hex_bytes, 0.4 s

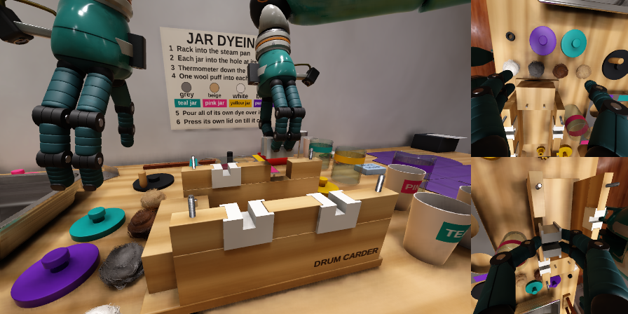R 72 64 290, 5 96 -27, 21 -28 -94, 22, tips 0 -19 145, 12 19 146, -12 19 146. L -159 55 205, -16 99 3, -23 -6 97, 114, tips 0 66 146, 12 -65 146, -12 -65 146. Base. Head -12 17. Camera 1080, 0 30 96, 100 0 0

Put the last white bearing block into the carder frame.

80F7F582881C806801F1C800800800800800800800800800800800800800800800190800800800800800800800800800800800800800800
